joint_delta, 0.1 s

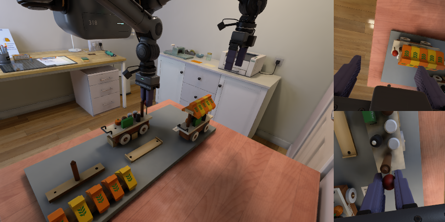R joints 101 8 -117 111 -65 -1 101, 378 -21 149, 6 -3 -100, -100 1 -6, 20. L joints 120 22 -129 72 -73 34 136, 604 238 331, 0 0 -100, 0 -100 0, 94. Torso joints 625. Base. Camera 839 -454 486, -54 67 -51, 74 66 9

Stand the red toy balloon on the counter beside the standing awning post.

R499499499499500499500512 L501500500500500500500500 B500500500
